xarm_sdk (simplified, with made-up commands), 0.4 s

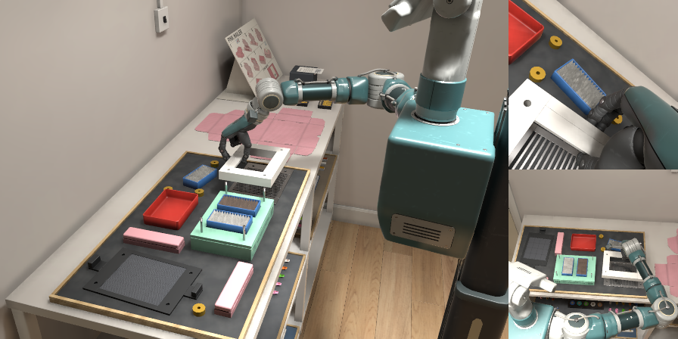R 578 -293 85, -9 -1 -100, 99 12 -9, 27, tips 16 26 124, 24 69 125, 7 68 125, -10 43 56, -22 42 51. Base. Camera 20 855 743, 35 -81 -48, -91 -41 2
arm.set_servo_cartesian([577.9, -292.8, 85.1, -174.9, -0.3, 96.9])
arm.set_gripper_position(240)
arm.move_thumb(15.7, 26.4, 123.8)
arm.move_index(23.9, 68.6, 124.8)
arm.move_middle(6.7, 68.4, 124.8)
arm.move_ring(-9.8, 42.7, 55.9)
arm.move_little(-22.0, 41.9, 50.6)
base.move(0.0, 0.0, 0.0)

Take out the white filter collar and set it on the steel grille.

arm.set_servo_cartesian([579.4, -304.9, 40.1, -174.9, -0.2, 96.9])
arm.set_gripper_position(112)
arm.move_thumb(16.1, 38.5, 121.1)
arm.move_index(22.6, 63.1, 123.4)
arm.move_middle(6.4, 61.9, 122.9)
arm.move_ring(-9.9, 42.9, 55.9)
arm.move_little(-21.6, 41.9, 50.5)
